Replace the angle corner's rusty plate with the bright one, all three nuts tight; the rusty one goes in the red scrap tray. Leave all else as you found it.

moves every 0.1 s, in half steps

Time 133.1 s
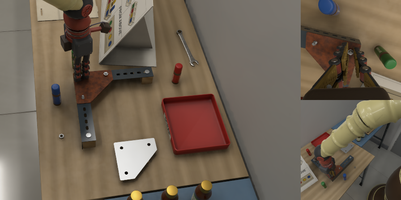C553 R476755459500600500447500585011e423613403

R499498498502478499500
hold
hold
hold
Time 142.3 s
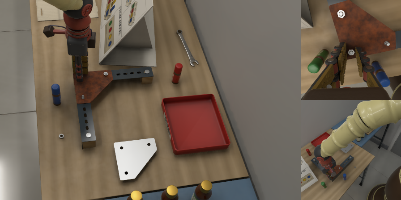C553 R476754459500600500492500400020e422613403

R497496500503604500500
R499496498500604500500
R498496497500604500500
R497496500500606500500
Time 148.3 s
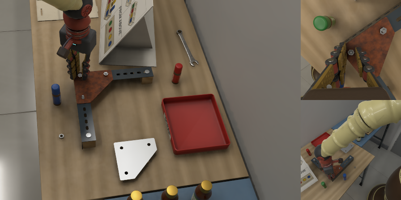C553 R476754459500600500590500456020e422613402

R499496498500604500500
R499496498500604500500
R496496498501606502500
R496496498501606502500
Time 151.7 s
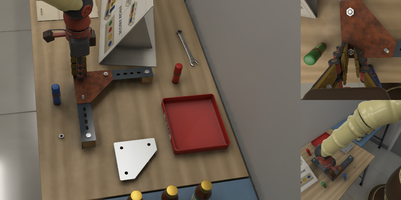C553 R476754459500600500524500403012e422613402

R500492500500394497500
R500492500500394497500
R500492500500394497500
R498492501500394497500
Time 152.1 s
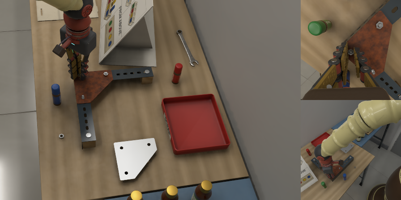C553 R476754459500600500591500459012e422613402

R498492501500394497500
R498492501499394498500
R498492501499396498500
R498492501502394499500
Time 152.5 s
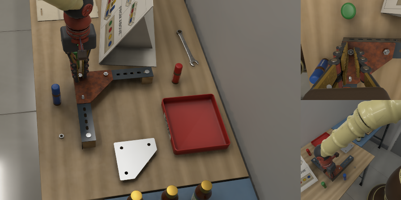C553 R476754459500600500593500537012e422613402

R498492501502394499500
R498492501502394499500
R498492501500394497500
R497492500500394497500
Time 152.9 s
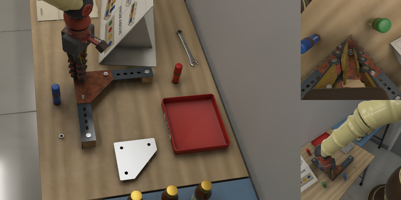C553 R476754459500600500537500593012e422613402

R497492500502394499500
R497492500500394500500
R497492500499394498500
R497492500502402499510
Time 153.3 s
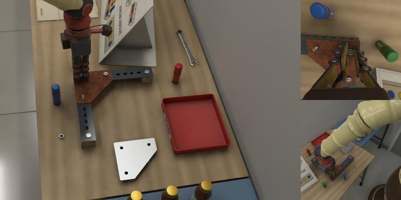C553 R476754459500600500459500591012e422613402

R497492500502440499507
R497492500500480500500
hold
R498494497500500500500
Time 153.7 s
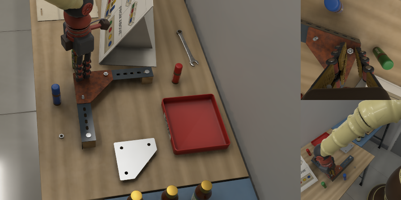C553 R476753459500600500444500583019e422613402

hold
R498498497500508500500
R497498500500544500500
R497498500500584500500
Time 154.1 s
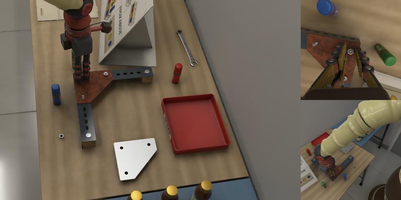C553 R476754459500600500464500593019e422613402

R499496498500602500500
R498496497500604500500
R498496497500604500500
R497496500501606502500
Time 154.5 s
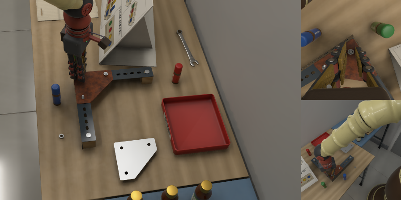C553 R476754459500600500532500595019e422613402

R497496500503606500500
R499496498500604500500
R498496497500604500500
R497496500500604500500
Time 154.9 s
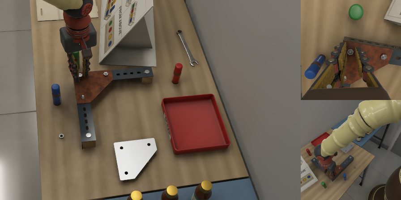C553 R476754459500600500590500543019e422613402

R496496498501604502500
R499496498501606502500
R499496498500606500500
R499496498500604500500
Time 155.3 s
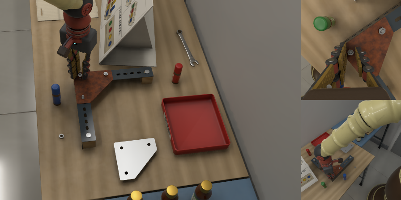C553 R476754459500600500590500456019e422613402

R496496498501604502500
R498496497501606502500
R498496497500606500500
R497498500500604500500
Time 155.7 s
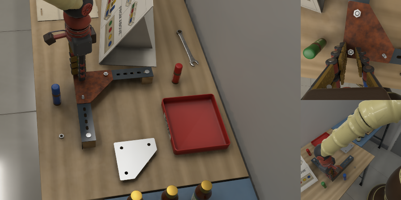C553 R476754459500600500540500408019e422613402

R497498500501604502500
R499496498501604502500
R499494498500604500500
R497496500500604500500
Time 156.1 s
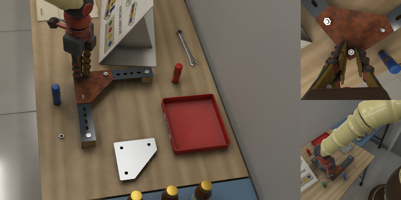C553 R476754459500600500454500411019e422613402

R497496500502606499500
R498496497502606499500
R498496497501604502500
R496496498501598502481
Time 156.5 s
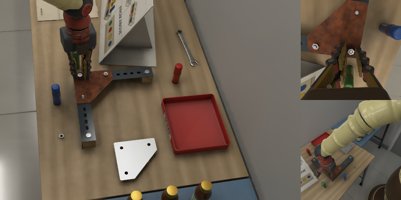C553 R476754459500600500408500462019e422613402

R497496500500566500500
R497496500500530500500
R499496498500510500500
hold
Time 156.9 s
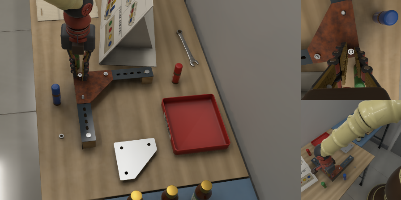C553 R476754459500600500400500493013e422613402

hold
hold
hold
hold
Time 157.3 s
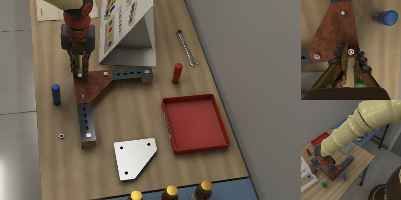C553 R476754459500600500400500493012e422613402

R499496498502458499500
R499496498500416497500
R499496498499400498500
R499496498499398498500
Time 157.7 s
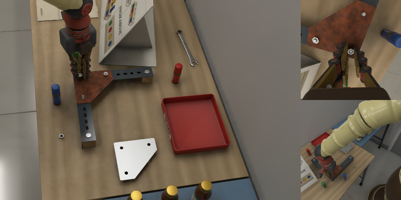C553 R476754459500600500421500438012e422613402

R499496498499398498500
R499496498500400497500
R500496500502400499500
R500496500500398500500
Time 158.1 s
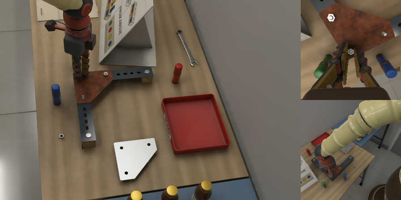C553 R476754459500600500485500401012e422613402

R500496500499398498500
R500496500500398497500
R500496500500398497500
R500496500500400497500
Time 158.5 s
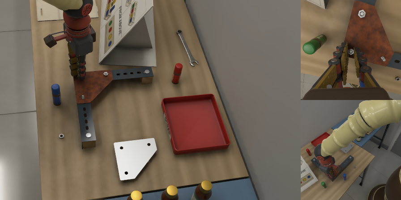C553 R476754459500600500558500419012e422613402

R500496500499400498500
R498496501499398498500
R498496501502398499500
R498496501502400499500
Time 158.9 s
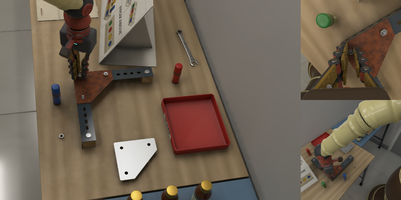C553 R476753459500600500596500472012e422613402

R498496501500400497500
R498496501500398497500
R498496501500398497500
R498496501500398497500
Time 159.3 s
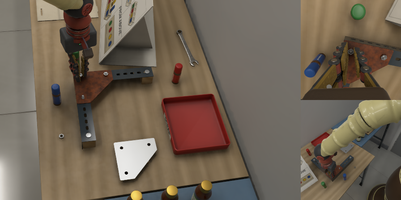C553 R476753459500600500589500546012e422613402

R498496501500398497500
R497496500502398499500
R497496500500400500500
R497496500499408498500
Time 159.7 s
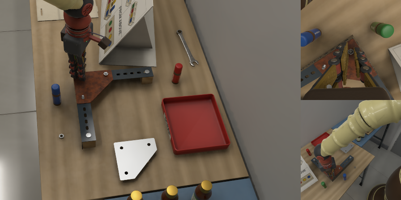C553 R476753459500600500524500597012e422613402

R497492500499442498500
R497490500502480499500
hold
hold
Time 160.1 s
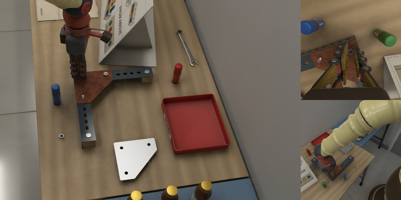C553 R476753459501600500507500600012e421613402

R499496498500500500500
hold
hold
R496490498
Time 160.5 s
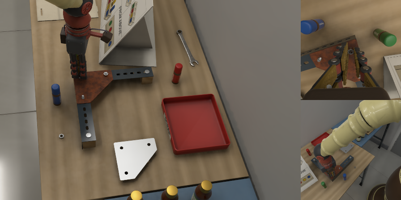C553 R476752459500600500507500600012e421613402

R496480498500506500500
R498460497500538500500
R495446491501572502500
R487448460501590502500
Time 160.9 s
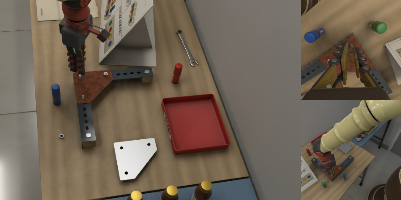C553 R476745458500600501534499594012e419609399

R477464427500596500500
R469480408498600501500
R468492403500600503500
R470498405500602503500
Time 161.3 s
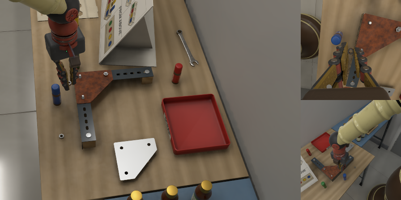C553 R470741438500600501593499536012e413600387

R470504405498602501500
R473524420498600501500
R479550440498598501500
R490576467498594501500
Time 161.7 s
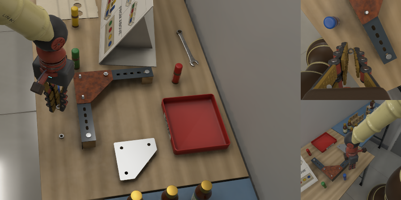C553 R465747423500600501596500471012e411598380

R497586490500590500500
R499572498500590500500
R497550500502584499500
R496528498502552499500
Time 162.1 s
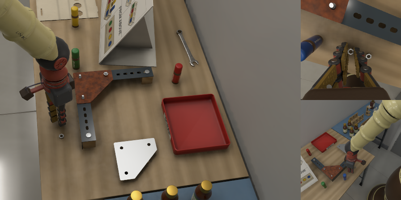C553 R465764422500600500553500415012e419606386

R496514498502518499510
hold
R499500498
hold
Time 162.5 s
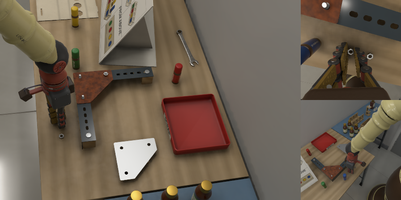C553 R465766422500600500550500413013e420608386

hold
hold
hold
hold
R497484500
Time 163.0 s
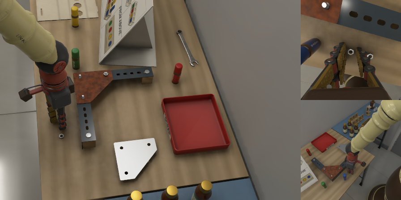C553 R465765422500600500550500413022e420608386

R497470500500506500500
R499450498500540500500
R500436500501574502500
R506420511501590502500
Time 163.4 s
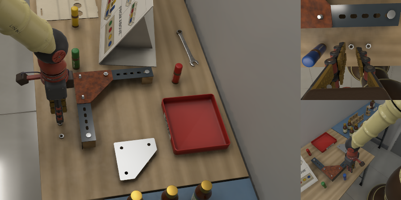C553 R465754422500600501514501401022e415602383

R517416525500592500500
R537444552500588500500
R556480576500588503500
R564498587500588503500
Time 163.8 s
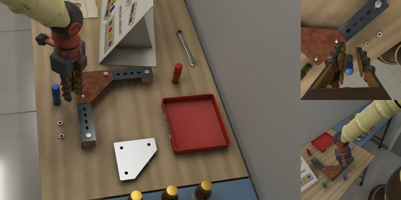C553 R475745435500600500449500414022e415601385

R567500587501588502500
R562496584502588499500
R559494583503588498500
R558500582503588498500
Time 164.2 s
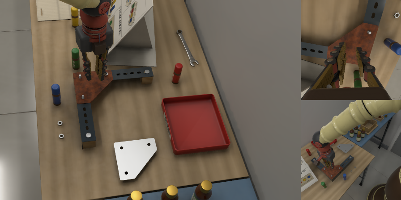C553 R489745455500600500407500465022e425611397

R556512576502590499500
R535530546502592499500
R512540516503586498500
R497528500503552498500
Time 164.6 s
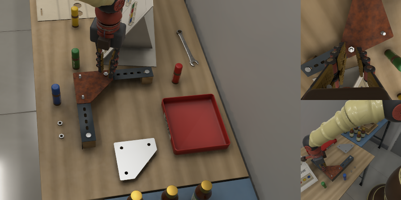C553 R496752463500600499404500527022e432621404

R496512498502518499500
R497506500
R499506498502500499478
R499502498
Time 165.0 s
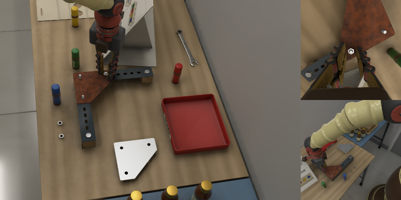C553 R496754463500600500405500531022e433622405

hold
hold
hold
hold
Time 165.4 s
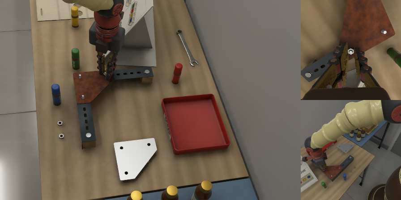C553 R496755463500600500405500531013e433622405

hold
hold
hold
hold
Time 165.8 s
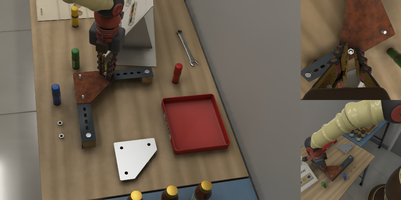C553 R496755463500600501405500530012e433622405

R499496498499456498500
R499496498499412498500
R499496498499396498500
R499496498499394498500
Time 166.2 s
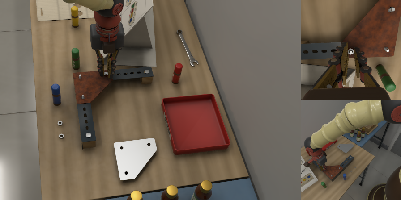C553 R496755463500600500405500470012e433622405

R499496498499394498500
R499496498502396499500
R499496498502396499500
R499496498499394498500
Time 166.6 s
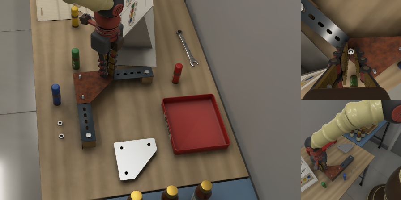C553 R496754463500600501454500411012e433622405

R499496498499394498500
R500496500500394497500
R500496500500394497500
R500496500500394497500
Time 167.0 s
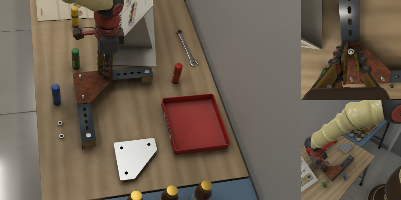C553 R496754463500600500532500405012e433622405

R500496500499396498500
R500496500499396498500
R500496500500394497500
R500498500500394497500
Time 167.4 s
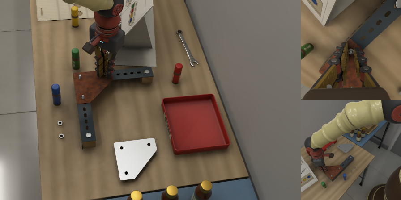C553 R496754463500600500585500447012e433622405

R500496500500394497500
R498496501499394498500
R498498501499394498500
R498498501500396497500
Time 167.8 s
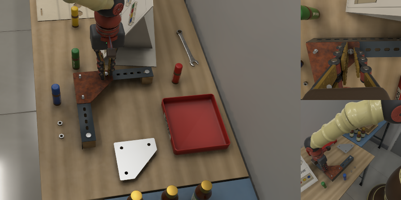C553 R496754463500600500594500533012e433622405

R497498500502396499500
R497498500502394499500
R497498500499394498500
R497498500499396498500
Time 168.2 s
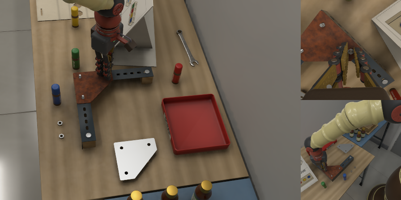C553 R496754463500600500542500591012e433622405

R497498500499396498500
R497498500502396499500
R497498500502396499500
R497498500500402500510
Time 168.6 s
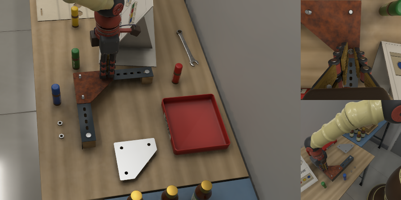C553 R496754463500600500466500594012e433622405

R497498500499440498507
R496498498502480499500
Re510502510
R499498498500500500500
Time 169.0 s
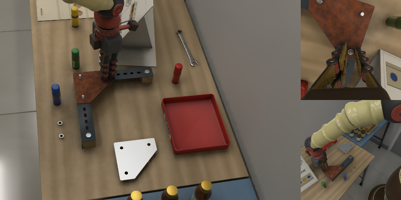C553 R496755463500600501450499586019e433622405

hold
R496494498500508500500
R496494498500544500500
R498496497500584500500
